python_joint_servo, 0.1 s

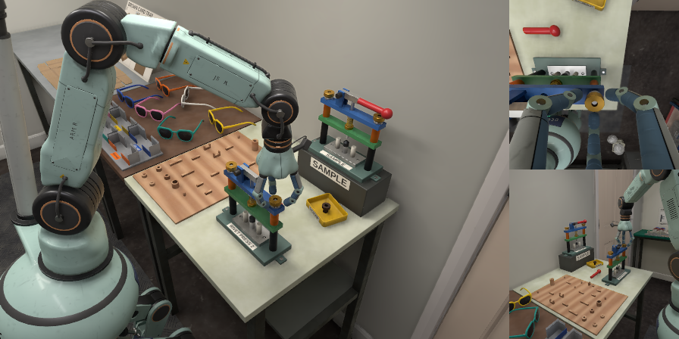R joints 36 7 104 7 61 80, 347 -248 190, 0 0 -100, -49 -87 0, 40, tips 0 -28 146, 24 14 147, -24 14 146. Torso joints 192. Base. Camera -127 -754 813, 50 61 -61, 78 -63 0
arm.servo_j([0.630, 0.122, 1.813, 0.121, 1.056, 1.403])
arm.gripper.move(0.040)
arm.move_thumb(0.000, -0.028, 0.146)
arm.move_index(0.024, 0.014, 0.147)
arm.move_middle(-0.024, 0.014, 0.146)
torso.move(0.192)
base.move(0.000, 0.000, 0.000)

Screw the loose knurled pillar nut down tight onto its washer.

arm.servo_j([0.629, 0.124, 1.816, 0.121, 1.052, 1.380])
